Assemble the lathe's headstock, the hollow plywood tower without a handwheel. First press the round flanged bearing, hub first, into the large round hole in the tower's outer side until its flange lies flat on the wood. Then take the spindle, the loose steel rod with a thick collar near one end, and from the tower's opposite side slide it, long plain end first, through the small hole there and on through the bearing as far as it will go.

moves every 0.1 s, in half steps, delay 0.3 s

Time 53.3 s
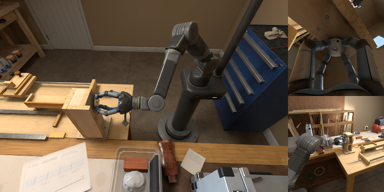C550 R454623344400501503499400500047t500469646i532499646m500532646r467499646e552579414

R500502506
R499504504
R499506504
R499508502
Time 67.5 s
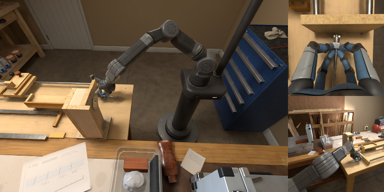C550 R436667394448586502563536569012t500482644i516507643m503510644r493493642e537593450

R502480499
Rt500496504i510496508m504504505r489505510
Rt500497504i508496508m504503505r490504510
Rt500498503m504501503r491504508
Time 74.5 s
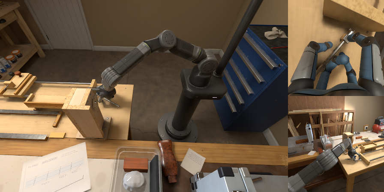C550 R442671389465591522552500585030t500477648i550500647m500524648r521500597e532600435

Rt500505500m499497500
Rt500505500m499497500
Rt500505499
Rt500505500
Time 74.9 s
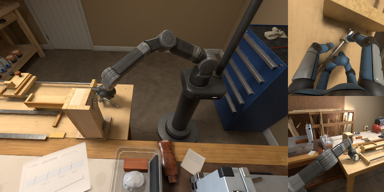C550 R442671389465591522552500585022t500482648i550500647m500520648r520500595e532600435

Rt500505499
Rt500507498
Rt500509496m499499500
Rt500508496
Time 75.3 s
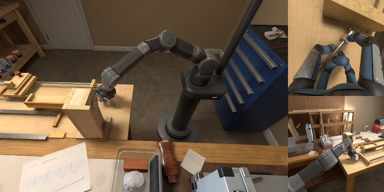C550 R442671389465591522552500585015t500487648i550500647m500519648r520500594e532600435

hold
Rt500500499
Rt500497500
Rt500496500
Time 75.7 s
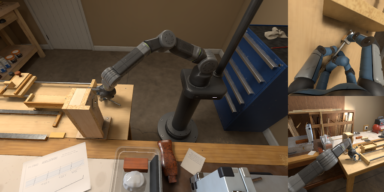C550 R442671389465591522552500585008t500494645i550500647m500518648r520500594e532600435

Rt500506496m499497500
Rt500508496
R498502499t500507498
Rt500505499
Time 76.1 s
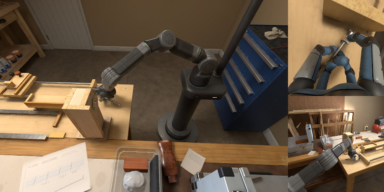C550 R442671389465591522552500585011t500491645i550500647m500518648r520500594e532600435

Rt500505499
Rt500506499
Rt500506498
Rt500507496
Rt500506495
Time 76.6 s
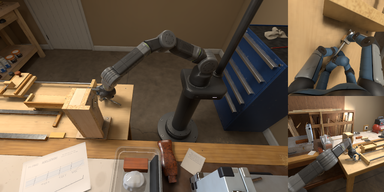C550 R442670389465591522552500585006t500497645i550500647m500519649r520500594e532600435

hold
hold
Rt500505497
hold
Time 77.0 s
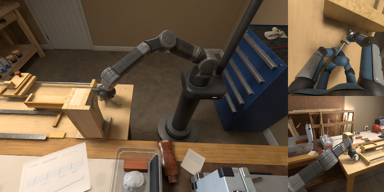C550 R442670389465591522552500585005t500498644i550500647m500519649r520500594e532600435

hold
R501502502
R501500502
R501494502
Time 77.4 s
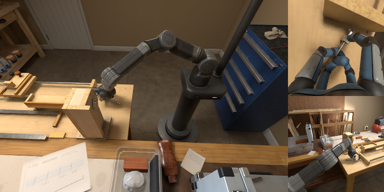C550 R442670388465591522552500585005t500498644i550500647m500519649r520500594e532600435

R500490500
R500482500
R500478500
R499478498t500503498
R498482501t500502498m500499500
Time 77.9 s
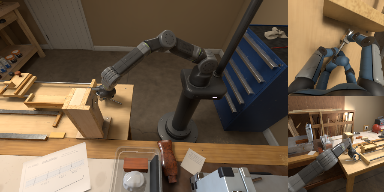C550 R442670389465591522552500585005t500499643i550500647m500520650r520500594e532600435

R500488500
R500492500
Rm500499500
hold
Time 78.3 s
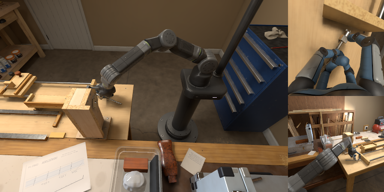C550 R442667389465591522552500585000t500504640i550500647m499516648r520500594e533599435

hold
hold
hold
hold
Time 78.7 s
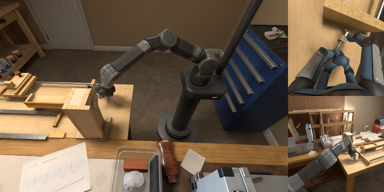C550 R442666389465591522552500585000t500504639i550500647m499516649r520500594e533599434

hold
Rt500495501m501503500
hold
Rt500495502
Rt500493503m500503500
Rt500493503m500503500
Rt500493503m500503500
Rt500493503m500503500
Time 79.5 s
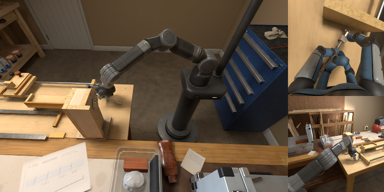C550 R442666389465591522552500585004t500499641i550500647m500519649r520500594e533599434

Rt500493503m500503500
Rt500493502m500503500
Rt500494502m500503500
Rt500495501m500503500
